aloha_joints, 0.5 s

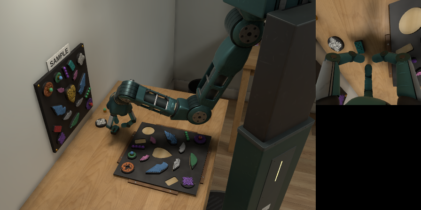R joints -61 15 103 -38 -91 -123, 351 336 52, 9 8 -99, -99 8 -9, 21, tips 0 -19 136, 16 9 137, -16 9 136. Torso joints 670. Base. Camera -556 720 906, 67 -42 -61, -54 -84 0
[-1.065, 0.258, 1.801, -0.664, -1.588, -2.144, 0.14, 0.000, -0.019, 0.136, 0.016, 0.009, 0.137, -0.016, 0.009, 0.136, 0.670, 0.000, 0.000, 0.000]

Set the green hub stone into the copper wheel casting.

[-0.770, 0.349, 1.588, -0.570, -1.190, -2.202, 0.14, 0.000, -0.019, 0.137, 0.016, 0.009, 0.137, -0.016, 0.009, 0.136, 0.670, 0.000, 0.000, 0.000]
